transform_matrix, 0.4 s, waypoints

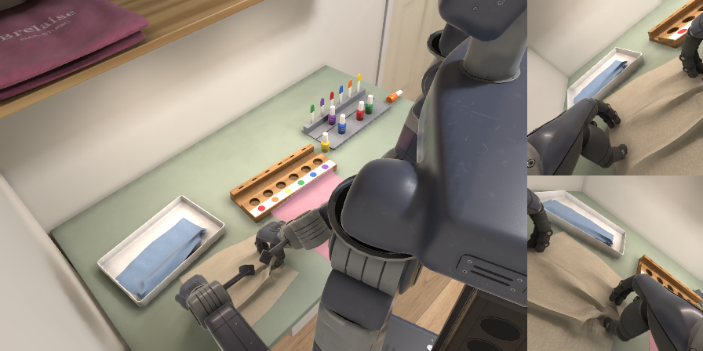R 371 40 16, 4 6 -100, 94 -34 1, 30, tips 15 25 124, 24 69 125, 6 69 125, -10 41 66, -21 39 60. L 439 223 15, -1 -7 -100, -94 34 -1, 37, tips 15 -21 124, 24 -73 125, 6 -73 125, -10 -40 66, -21 -39 60. Base. Camera 25 518 895, 41 -58 -70, -86 -51 -8
right matrix: 0.342 0.939 0.037 0.371 0.937 -0.343 0.059 0.040 0.068 0.014 -0.998 0.016; gripper: 0.030; thumb: 0.015 0.025 0.124; index: 0.024 0.069 0.125; middle: 0.006 0.069 0.125; ring: -0.010 0.041 0.066; little: -0.021 0.039 0.060
left matrix: -0.342 -0.940 -0.013 0.439 -0.937 0.342 -0.071 0.223 0.071 -0.013 -0.997 0.015; gripper: 0.037; thumb: 0.015 -0.021 0.124; index: 0.024 -0.073 0.125; middle: 0.006 -0.073 0.125; ring: -0.010 -0.040 0.066; little: -0.021 -0.039 0.060
base: 0.000 0.000 0.000

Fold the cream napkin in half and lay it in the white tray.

right matrix: 0.341 0.939 0.037 0.372 0.937 -0.343 0.059 0.039 0.068 0.014 -0.998 0.011; thumb: 0.015 0.024 0.124; middle: 0.006 0.068 0.125
left matrix: -0.341 -0.940 -0.012 0.439 -0.937 0.341 -0.071 0.222 0.071 -0.014 -0.997 0.011
